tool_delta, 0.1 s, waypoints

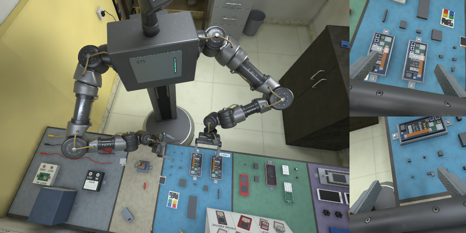R -55 1028 247, 64 76 -9, -14 0 -99, 110. L 151 974 202, -9 76 -65, -99 0 14, 110. Base. Camera 1113, -2 91 40, 100 3 0

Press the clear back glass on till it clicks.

R500499500499500500500 L498496496500500500501 B500500500
